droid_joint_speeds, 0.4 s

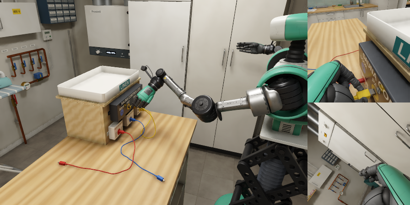R joints -38 29 83 132 -85 46 -110, 310 -506 1282, 85 53 -2, 53 -85 -2, 96, tips 15 -12 123, 21 106 124, 4 106 125, -13 107 122, -28 104 102. L joints 65 12 -46 58 -4 -103 131, 678 242 1039, 54 12 -83, 19 -98 -2, 5, tips 16 -31 124, 16 -56 125, 7 -45 62, -10 -43 56, -22 -42 51. Torso joints 328. Base. Camera 66 1063 1540, 46 -78 -43, -86 -52 1

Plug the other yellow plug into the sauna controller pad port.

[0.00, -0.01, 0.01, 0.00, 0.01, 0.01, -0.01, 0.00, 0.000, 0.000, 0.000, 0.000, 0.000, 0.000, 0.000, 0.000, 0.000, 0.000, 0.000, 0.000, 0.000, 0.000, 0.000, 0.04, -0.04, 0.00, -0.10, -0.01, 0.05, 0.00, 1.00, 0.004, -0.029, -0.016, 0.006, 0.027, -0.018, 0.000, 0.000, 0.000, 0.000, 0.000, 0.000, 0.000, 0.000, 0.000, 0.000, 0.000, 0.000, 0.000]
